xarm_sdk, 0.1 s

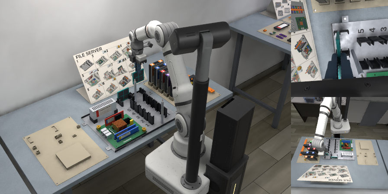R 598 -195 172, -1 0 -100, -99 12 1, 5. Base. Camera -610 945 1208, 57 -57 -59, -71 -70 -1
arm.set_servo_cartesian([598.4, -195.3, 172.3, 179.6, 0.1, -97.0])
arm.set_gripper_position(40)
base.move(0.0, 0.0, 0.0)

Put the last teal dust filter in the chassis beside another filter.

arm.set_servo_cartesian([611.0, -182.6, 139.0, 179.9, 0.2, -97.1])
arm.set_gripper_position(49)
base.move(0.1, 0.0, 0.0)
